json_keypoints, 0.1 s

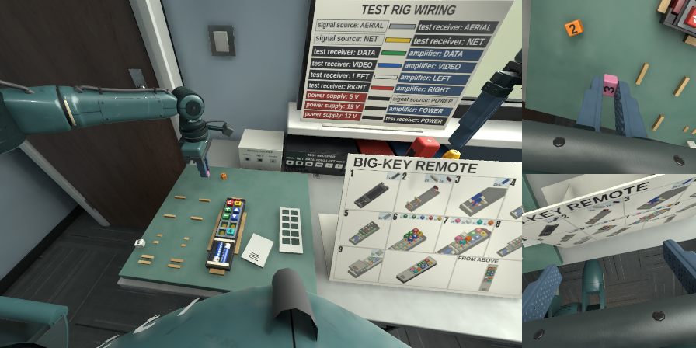R 379 -307 346, 1 1 -100, 0 -100 -1, 110. L 517 230 107, 0 1 -100, -100 -9 0, 14. Base. Camera 111 10 496, 72 9 -68, 12 -99 0
{"right": {"points": [377.9, -308.2, 466.2, 378.7, -242.2, 346.8, 378.6, -372.2, 345.6]}, "left": {"points": [516.7, 228.6, 227.3, 499.9, 228.2, 107.3, 533.9, 231.2, 107.4]}, "base": [0.0, 0.0, 0.000]}

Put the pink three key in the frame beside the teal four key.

{"right": {"points": [378.0, -308.2, 466.2, 378.8, -242.2, 346.7, 378.7, -372.2, 345.6]}, "left": {"points": [470.0, 202.4, 228.3, 454.7, 201.9, 108.4, 484.0, 203.7, 108.2]}}
